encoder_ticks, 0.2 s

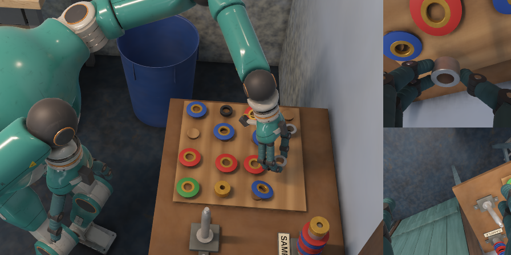R joints 154 80 -83 110 129 -105 -22, 392 -194 300, 0 0 -100, 0 100 0, 126, tips 0 -75 146, 12 74 147, -12 74 147. L joints 129 70 -102 92 -87 57 133, 655 223 71, 38 -7 -92, 14 99 -2, 28, tips 0 22 145, 12 -23 146, -12 -22 147. Torso joints 359. Base. Camera 768 -486 1089, -28 54 -79, 88 47 1
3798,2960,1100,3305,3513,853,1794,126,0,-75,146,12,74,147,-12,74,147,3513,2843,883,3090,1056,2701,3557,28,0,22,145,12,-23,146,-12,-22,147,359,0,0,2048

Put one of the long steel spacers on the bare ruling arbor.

3798,2961,1100,3306,3513,854,1794,126,0,-75,146,12,74,147,-12,74,147,3549,2794,909,3077,1099,2771,3554,13,0,12,142,12,-20,145,-12,-10,143,359,0,0,2048
